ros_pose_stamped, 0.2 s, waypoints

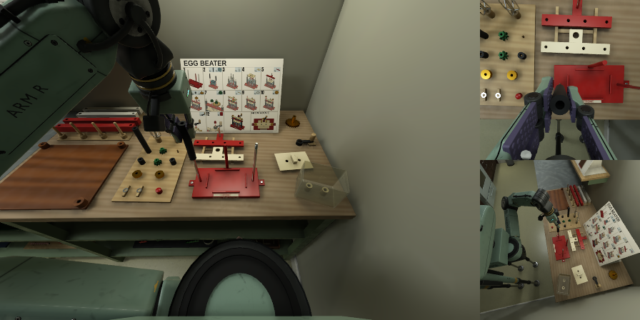R 551 136 227, 31 1 -95, 1 -100 0, 19. Base. Head 0 48. Camera 235 0 474, 67 0 -74, 0 -100 0
pose: {position: {x: 0.5507, y: 0.1358, z: 0.2272}, orientation: {x: -0.988, y: -0.004, z: -0.155, w: 0.003}}
gripper: {position: 0.0188}
base: {forward: 0.0000, left: 0.0000, turn_left: 0.000}
head: {pan: -0.001, tilt: 0.839}

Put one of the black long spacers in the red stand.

pose: {position: {x: 0.5507, y: 0.1358, z: 0.1762}, orientation: {x: -0.988, y: -0.003, z: -0.156, w: 0.002}}
gripper: {position: 0.0088}
base: {forward: -0.0001, left: 0.0000, turn_left: 0.000}
head: {pan: 0.000, tilt: 0.839}
